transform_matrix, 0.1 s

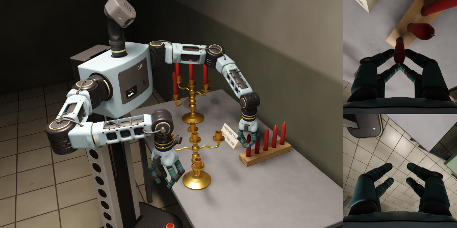R 464 -319 1061, -1 0 -100, 100 -5 -1, 28, tips 19 -22 131, 19 22 131, -19 22 131, -19 -22 131. L 540 238 881, 0 -1 -100, 99 10 0, 15, tips 19 15 130, 19 -16 130, -19 -6 130, -19 5 130. Base. Camera 993 -1059 1828, -48 72 -50, 85 52 -7
right matrix: 0.051 0.999 -0.006 0.464 0.999 -0.051 0.001 -0.319 0.001 -0.006 -1.000 1.061; gripper: 0.028; thumb: 0.019 -0.022 0.131; index: 0.019 0.022 0.131; middle: -0.019 0.022 0.131; ring: -0.019 -0.022 0.131
left matrix: -0.101 0.995 0.004 0.540 0.995 0.101 -0.006 0.238 -0.006 0.003 -1.000 0.881; gripper: 0.015; thumb: 0.019 0.015 0.130; index: 0.019 -0.016 0.130; middle: -0.019 -0.006 0.130; ring: -0.019 0.005 0.130
base: 0.000 0.000 0.000

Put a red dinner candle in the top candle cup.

right matrix: 0.051 0.999 -0.005 0.464 0.999 -0.051 0.001 -0.319 0.000 -0.005 -1.000 1.061
left matrix: -0.109 0.994 0.003 0.540 0.994 0.109 -0.005 0.238 -0.006 0.002 -1.000 0.901; gripper: 0.000; thumb: 0.019 0.004 0.126; index: 0.019 0.002 0.123; middle: -0.019 0.010 0.121; ring: -0.019 -0.011 0.121
